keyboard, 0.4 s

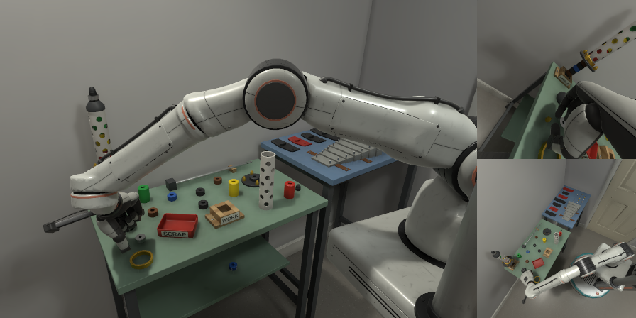R -313 580 693, 20 97 10, -39 -2 92, 4, tips 24 48 155, 25 86 157, 9 62 105, -14 57 94, -30 55 85. Base. Camera 1330, 0 42 91, 100 0 0

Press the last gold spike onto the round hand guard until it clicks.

> a7 f15 w7 x1
